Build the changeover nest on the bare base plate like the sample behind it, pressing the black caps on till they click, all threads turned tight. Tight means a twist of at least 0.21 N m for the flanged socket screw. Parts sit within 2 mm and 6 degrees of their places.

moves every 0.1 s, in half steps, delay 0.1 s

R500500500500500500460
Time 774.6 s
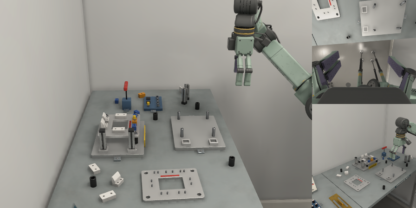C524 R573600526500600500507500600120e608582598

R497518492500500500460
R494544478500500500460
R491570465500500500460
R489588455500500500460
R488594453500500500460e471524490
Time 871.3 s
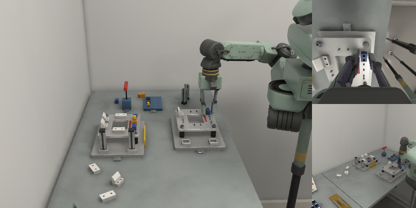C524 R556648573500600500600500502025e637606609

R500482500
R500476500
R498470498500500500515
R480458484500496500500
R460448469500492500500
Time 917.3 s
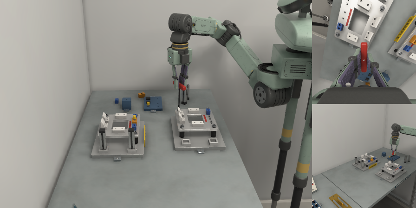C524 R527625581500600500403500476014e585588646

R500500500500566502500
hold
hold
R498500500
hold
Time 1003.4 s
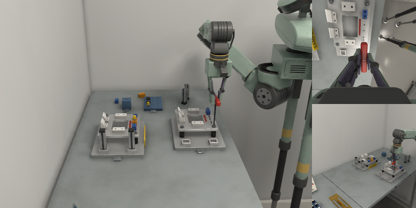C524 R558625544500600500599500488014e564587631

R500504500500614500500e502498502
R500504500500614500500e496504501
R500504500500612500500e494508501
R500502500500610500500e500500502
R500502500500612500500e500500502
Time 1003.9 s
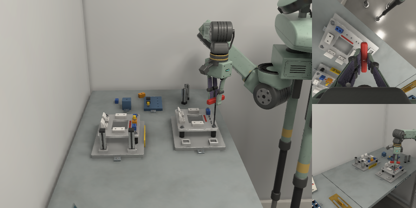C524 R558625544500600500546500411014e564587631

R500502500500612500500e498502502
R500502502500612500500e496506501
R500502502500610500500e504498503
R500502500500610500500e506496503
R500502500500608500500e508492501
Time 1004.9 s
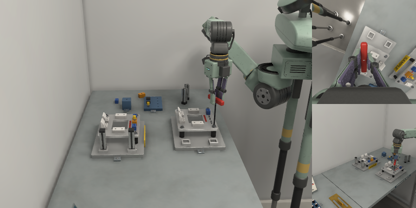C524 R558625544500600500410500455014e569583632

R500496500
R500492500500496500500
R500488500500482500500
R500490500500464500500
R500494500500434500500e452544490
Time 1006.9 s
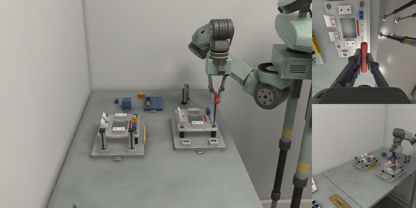C524 R558623544500600500599500517014e555597627

R502500500500392500500e500500498
R502500500500390500500e500500498
R500500500500390500500e502498500
R500500500500388500500e506494503
R500500500500390500500e498502498
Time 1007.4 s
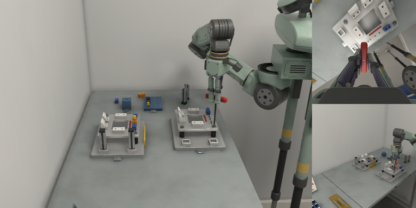C524 R558623544500600500542500591014e555596627

R500500500500392500500e496504497
R500500500500390500500e500500500
R500498502500392500500e500500500
R500498502500392502500e498502498
R500500500500396502500e500500500
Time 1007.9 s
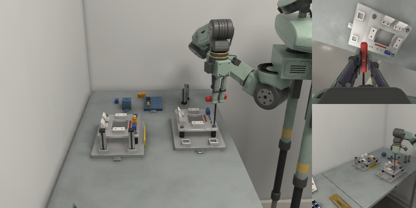C524 R558623544500600500449500586014e554597627

R500504500502418500500e496504499
R500508500502446500500
R498512500500472500500
R500512500500498500500
R500508500500544500500e526474517
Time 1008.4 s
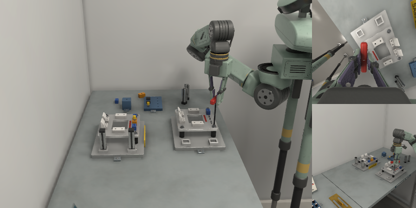C524 R558625544500600500412500548014e552600626

R500504500500588500500e550448524
R500504500500612500500
R500504500500618500500e555444517
R500504500500618500500e533466508
R500504500500618500500e510490503
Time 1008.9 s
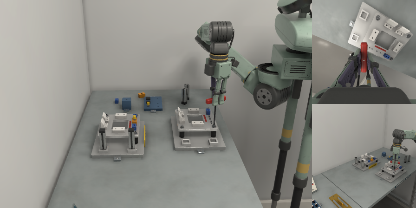C524 R558625544500600500475500597014e564588631

R500504500500616500500e500500500
R500504500500618500500e498502498
R500504500500618500500e498502498
R500504500500618500500e496504499
R500504500500618500500e496504499
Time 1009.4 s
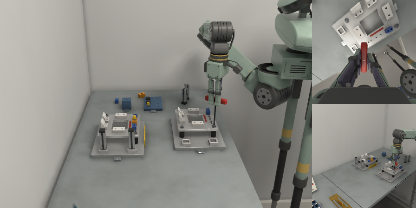C524 R558625544500600500569500572014e564588631

R500504500500618500500e504496501
R500504500500616500500e508492503
R500502500500618500500e504496501
R500502500500618500500e500500500
R500502500500618500500e498502500
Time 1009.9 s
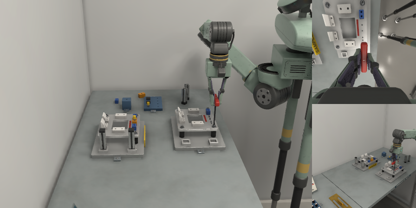C524 R558625544500600500597500477014e565587631

R500502500500616500500e498502500
R500502500500616500500e498504500
R500502500500616500500e496504501
R500502500500614500500e496504501
R500502500500614500500e498502502
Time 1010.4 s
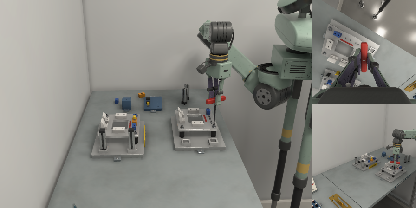C524 R558625544500600500530500405014e564588631

R500502500500616500500e500502500
R500502500500618500500e504496501
R500502500500616500500e504496501
R500502502500618500500e519482506
R500502502500610500500e529474506
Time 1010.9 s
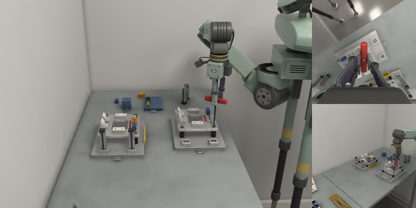C524 R558625544500600500434500425014e566586631

R500502500500570500500
R500502500
hold
hold
R500496500
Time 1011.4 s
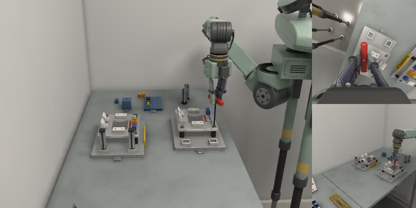C524 R558625544500600500409500458014e569583632

R500490500502496500500
R500488500502484500500
R500490500500464500500e473524495
R500496500500434500500e451548492
R500498500500408500500
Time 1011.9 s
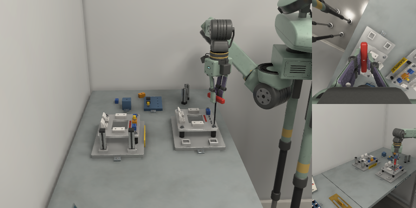C524 R558623544500600500423500436014e564587630

R500500500500396500500
R500500500500392500500e455546482
R498502500500390500500e481518490
R500500498500390502500e494504497
R500500498500392500500e500498498
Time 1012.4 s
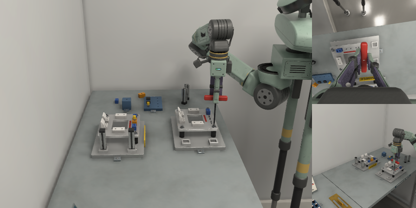C524 R558623544500600500507500400014e555597627

R500500500500392500500e504496499
R500498500500392500500e498504498
R502498500500390500500e496504499
R500500500500392500500e500500500
R500500500500390500500e504494503
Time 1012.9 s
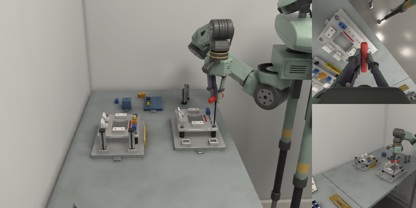C524 R558623544500600500586500449014e555597627

R500500500500392500500e500500500
R500500500500392500500e498502498
R500500500500392500500e500500500
R500500500500392500500e504496501
R502500500500390500500e500500500
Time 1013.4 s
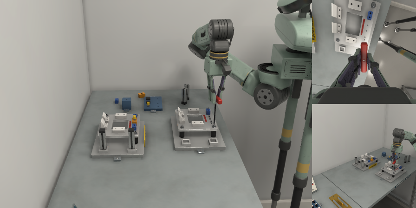C524 R558623544500600500591500541014e555596627

R500500500500390500500e500500500
R500500500500392500500e502496502
R500500500500394500500e496506499
R500500500500392500500e496506497
R500500500500390500500e500500500
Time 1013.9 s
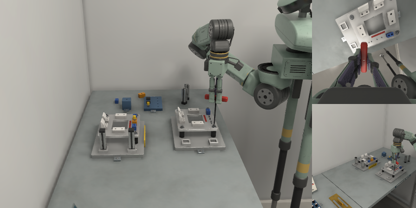C524 R558624544500600500518500598014e554598627

R500500500500390500500e506492503
R500500500500390500500e500498500
R500500500500390500500e498504498
R500500500500396502500e502498500
R500502502500418502500e498504500
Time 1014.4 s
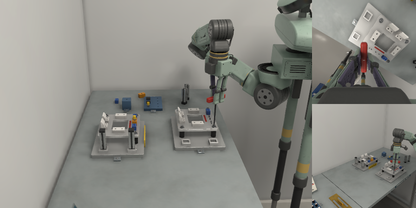C524 R558624544500600500429500571014e555597627

R500506502500446500500
R500512500500472500500
R500514500502498500500
R500508500500544500500e526474515
R500504500500586500500e547450522
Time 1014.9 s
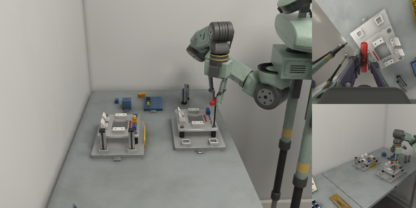C524 R558625544500600500421500561014e554598628

R500504500500610500500
R500504500500616500500e554444515
R500504500500620500500e534466510
R500504500500618500500e510488503
R500504500500620500500e500500500
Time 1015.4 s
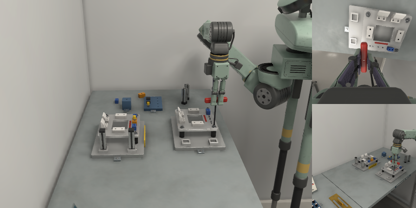C524 R558625544500600500507500600014e564587631

R500504500500618500500e498502498
R500504500500618500500e496504499
R500504500500616500500e496504499
R500504500500616500500e504498501
R500504500500618500500e508492503
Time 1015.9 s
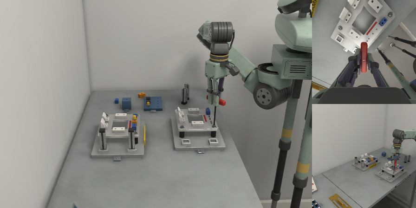C524 R558626544500600500589500546014e564588631

R500504500500618500500e504496501
R500504500500616500500e498502500
R500504500500618500500e496504501
R500504500500618500500e496504501
R500504500500618500500e496504501
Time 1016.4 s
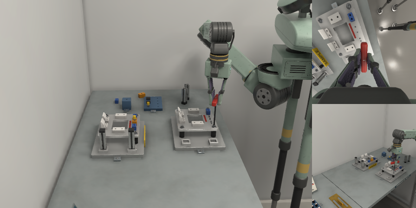C524 R558626544500600500586500448014e564587631

R500504500500618500500e496506501
R500502500500616500500e498504502
R500502500500620500500e504496503
R500502500500618500500e505496505
R500502502500616500500e502500502
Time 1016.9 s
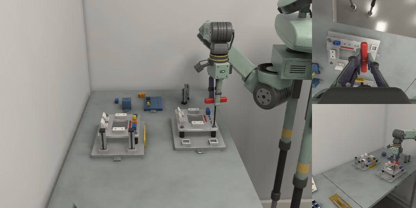C524 R558626544500600500499500400014e565587631

R500502502500616500500e498504502
R500502500500616500500e496504501
R500502500500614500500e514484502
R500502500500606500500e531472504
R500502500500570500500
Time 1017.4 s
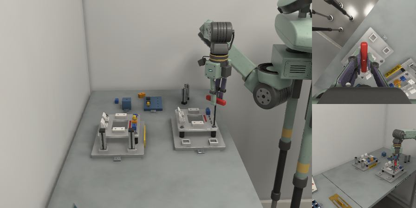C524 R558626544500600500415500448014e567585632

Re506494501
hold
hold
R500496500500500500500
R500492500500498500500
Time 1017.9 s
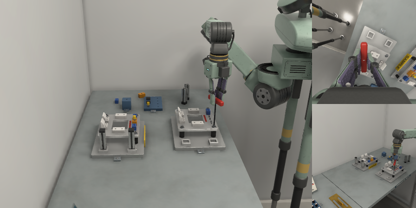C524 R558626544500600500409500458014e568584631

R500488500500484500500
R500488500500464500500
R500494500500432500500
R500498500500406500500e437560482
R500500500500396500500
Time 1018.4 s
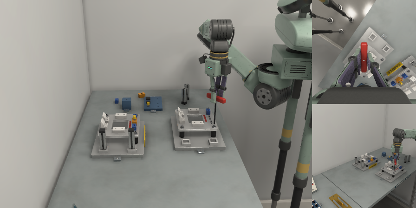C524 R558624544500600500435500424014e561591630

R498502500502392500500e453548480
R500502500502392500500e483516490
R500500500500392502500e502498500
R500498500500392500500e500498500
R500500498500392500500e500500500
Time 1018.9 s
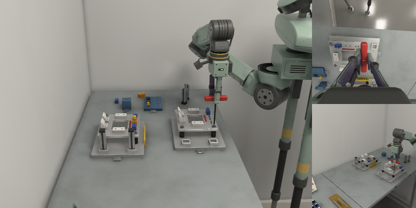C524 R558624544500600500525500403014e555597627

R500500498500390500500e502496502
R500500500500390500500e506494503
R500498500500390500500e498502500
R500500500500392500500e496506499
R500500500500392500500e500500500
